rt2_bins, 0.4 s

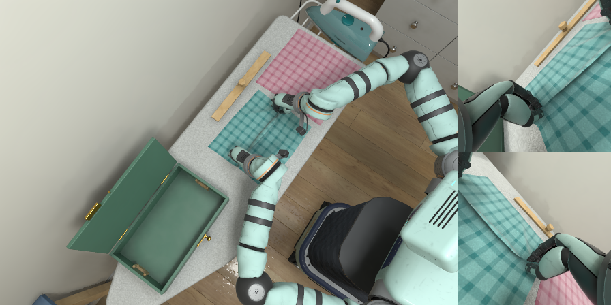R 623 -159 898, 1 0 -100, 100 -5 1, 0, tips 13 34 103, 17 45 104, 3 46 104. L 636 49 898, 2 0 -100, -100 6 -2, 0, tips 13 -35 103, 18 -46 105, 3 -44 104. Base. Camera 523 259 1921, 15 -20 -97, -83 -56 -1

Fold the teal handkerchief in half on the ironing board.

0 116 129 180 129 130 128 255 128 128 128 128 128 128 128 128 128 116 128 180 128 131 128 255 128 128 128 128 129 128 128 128 128 128 128 128
